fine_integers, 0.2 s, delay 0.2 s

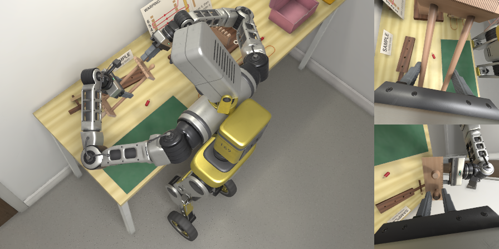R 418 -9 325, 21 79 -58, -4 60 80, 25. L 425 110 227, -15 -56 -82, -97 26 0, 72. Base. Camera -266 623 1557, 26 -38 -89, -74 -67 6
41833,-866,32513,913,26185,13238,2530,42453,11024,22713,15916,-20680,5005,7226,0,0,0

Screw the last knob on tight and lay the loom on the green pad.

41780,-865,32463,4598,26720,14045,830,42453,11029,22773,15913,-20676,5014,6439,-7,-5,-3
